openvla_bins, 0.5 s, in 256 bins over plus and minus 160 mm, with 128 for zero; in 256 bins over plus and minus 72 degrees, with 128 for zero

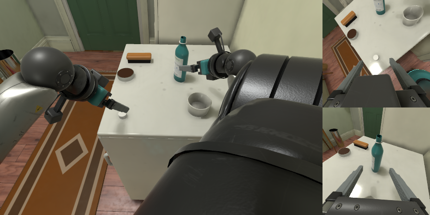R 114 -150 605, -30 -23 92, 93 -27 24, 80. L -137 -20 488, 16 16 97, 80 56 -23, 80. Camera 484, 0 -66 -75

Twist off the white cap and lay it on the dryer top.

done
